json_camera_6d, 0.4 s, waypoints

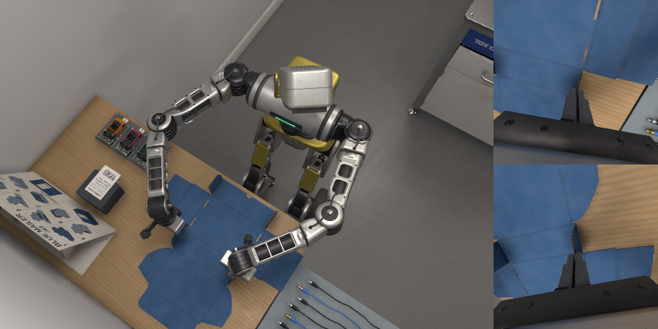R -239 225 1566, 14 46 88, -82 -44 36, 2. L -37 346 1510, -10 31 94, 83 55 -10, 2. Base. Camera 1615, -3 -38 -92
{"right": {"position": [-0.239, 0.225, 1.566], "rotation": [-0.554, 0.772, -0.313, -0.820, -0.442, 0.363], "gripper": 0.002}, "left": {"position": [-0.037, 0.346, 1.510], "rotation": [0.554, -0.772, 0.313, 0.827, 0.553, -0.101], "gripper": 0.002}, "base": [0.000, 0.000, 0.000]}

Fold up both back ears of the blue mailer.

{"right": {"position": [-0.209, 0.252, 1.583], "rotation": [-0.554, 0.776, -0.303, -0.789, -0.372, 0.489], "gripper": 0.000}, "left": {"position": [-0.067, 0.338, 1.544], "rotation": [0.555, -0.775, 0.302, 0.804, 0.593, 0.044], "gripper": 0.000}, "base": [0.000, 0.000, 0.000]}
